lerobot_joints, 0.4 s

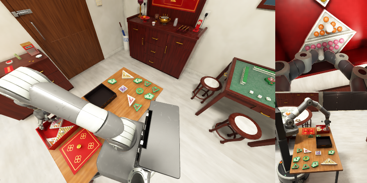R joints 3 47 -1 87 -6 51 -76, 698 -17 59, 6 8 -100, 59 80 10, 7, tips 0 -17 175, 30 95 176, 0 14 178, -30 99 175. Torso joints 751. Base. Head -76 53. Camera -41 85 811, 15 -58 -80, -97 -25 0
{"j1.pos": 3.1, "j2.pos": 46.6, "j3.pos": -0.6, "j4.pos": 86.5, "j5.pos": -6.2, "j6.pos": 51.2, "j7.pos": -75.8, "grip.pos": 5, "thumb_x.pos": 0.0, "thumb_y.pos": -16.6, "thumb_z.pos": 175.5, "index_x.pos": 30.3, "index_y.pos": 95.1, "index_z.pos": 176.0, "middle_x.pos": 0.0, "middle_y.pos": 14.0, "middle_z.pos": 177.7, "ring_x.pos": -30.3, "ring_y.pos": 99.1, "ring_z.pos": 175.1, "t1.pos": 750.8, "forward.pos": 0.0, "left.pos": 0.0, "turn_left.pos": 0.0, "pan.pos": -75.7, "tilt.pos": 53.2}

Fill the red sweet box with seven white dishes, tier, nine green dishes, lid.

{"j1.pos": 3.4, "j2.pos": 47.1, "j3.pos": -0.5, "j4.pos": 86.6, "j5.pos": -6.0, "j6.pos": 50.2, "j7.pos": -75.7, "grip.pos": 0, "thumb_x.pos": 0.0, "thumb_y.pos": -5.7, "thumb_z.pos": 171.1, "index_x.pos": 30.3, "index_y.pos": 94.9, "index_z.pos": 176.1, "middle_x.pos": 0.0, "middle_y.pos": -4.0, "middle_z.pos": 169.8, "ring_x.pos": -30.3, "ring_y.pos": 99.0, "ring_z.pos": 175.2, "t1.pos": 750.9, "forward.pos": 0.0, "left.pos": 0.0, "turn_left.pos": 0.0, "pan.pos": -75.7, "tilt.pos": 53.2}
